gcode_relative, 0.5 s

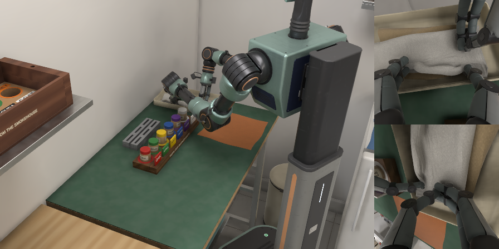R 581 -27 28, -23 38 -90, 45 -77 -44, 0, tips 0 -1 144, 12 4 145, -12 4 146. L 620 43 26, 27 -55 -79, -93 -37 -6, 110, tips 0 65 146, 12 -63 147, -12 -63 147. Base. Camera -867 1187 1106, 67 -52 -54, -60 -80 2

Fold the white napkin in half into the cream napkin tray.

T1 G91 G1 X0.0 Y-0.1 Z-4.1
T1 M100 (thumb) 0.0 3.8 -2.6
T1 M100 (index) 0.0 -2.6 -1.5
T1 M100 (middle) 0.0 -2.6 -1.5
T2 G91 G1 X0.0 Y0.0 Z0.0 A0.0 B0.0 C0.0 S110.9
